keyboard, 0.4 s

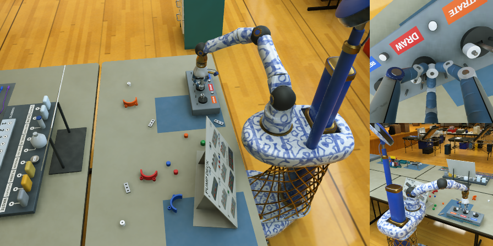R 75 1278 1508, 0 100 -1, -81 -1 -59, 15, tips 0 -14 146, 15 8 146, -13 7 146. Base. Camera 2166, -1 73 69, 100 1 0

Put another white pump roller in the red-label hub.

> f4 z4 thumb 0 -10 3 index 14 8 6 middle -13 7 6
